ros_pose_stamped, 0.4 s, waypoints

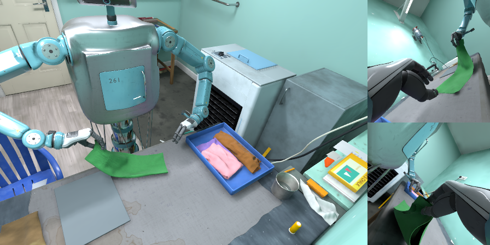R 285 -176 159, 21 58 -79, 12 78 61, 0, tips 14 37 126, 21 51 126, 2 52 127. L 329 169 79, 24 -69 -68, -45 54 -71, 25, tips 15 -27 124, 21 -66 125, 4 -67 125. Base. Camera 945 -253 814, -62 46 -64, 53 84 9
right_pose: {position: {x: 0.2848, y: -0.1760, z: 0.1590}, orientation: {x: 0.093, y: 0.941, z: 0.316, w: 0.079}}
right_gripper: {position: 0.0000}
right_thumb: {thumb_x: 0.0145, thumb_y: 0.0372, thumb_z: 0.1257}
right_index: {index_x: 0.0209, index_y: 0.0514, index_z: 0.1258}
right_middle: {middle_x: 0.0021, middle_y: 0.0521, middle_z: 0.1268}
left_pose: {position: {x: 0.3294, y: 0.1686, z: 0.0791}, orientation: {x: -0.265, y: 0.878, z: -0.399, w: 0.015}}
left_gripper: {position: 0.0246}
left_thumb: {thumb_x: 0.0152, thumb_y: -0.0268, thumb_z: 0.1241}
left_index: {index_x: 0.0212, index_y: -0.0662, index_z: 0.1253}
left_middle: {middle_x: 0.0039, middle_y: -0.0666, middle_z: 0.1251}
base: {forward: 0.0000, left: 0.0000, turn_left: 0.000}

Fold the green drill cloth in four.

right_pose: {position: {x: 0.3069, y: -0.1525, z: 0.2076}, orientation: {x: 0.023, y: 0.963, z: 0.259, w: 0.073}}
right_gripper: {position: 0.0005}
right_thumb: {thumb_x: 0.0181, thumb_y: 0.0666, thumb_z: 0.1128}
right_index: {index_x: 0.0196, index_y: 0.0344, index_z: 0.1179}
right_middle: {middle_x: 0.0046, middle_y: 0.0402, middle_z: 0.1206}
left_pose: {position: {x: 0.3293, y: 0.1686, z: 0.0791}, orientation: {x: -0.265, y: 0.878, z: -0.399, w: 0.015}}
left_gripper: {position: 0.0248}
left_thumb: {thumb_x: 0.0152, thumb_y: -0.0269, thumb_z: 0.1241}
left_index: {index_x: 0.0210, index_y: -0.0668, index_z: 0.1254}
left_middle: {middle_x: 0.0038, middle_y: -0.0666, middle_z: 0.1255}
base: {forward: 0.0004, left: 0.0001, turn_left: 0.000}
